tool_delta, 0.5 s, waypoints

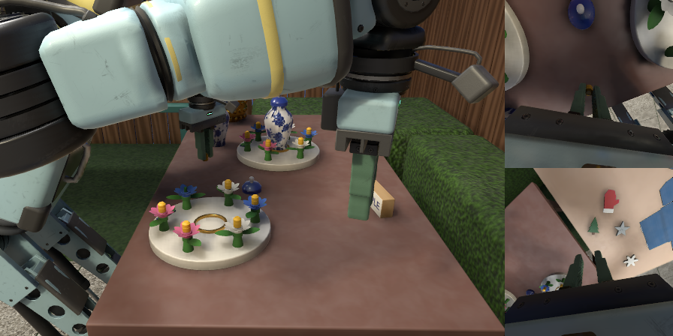R 113 207 385, 0 100 0, -35 0 -94, 22. L -120 382 960, 0 100 0, -67 0 -74, 13. Base. Camera 461, 0 40 92, 100 1 0

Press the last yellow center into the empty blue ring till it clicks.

R500500500500500500500 L568600478500500500493 B500500500
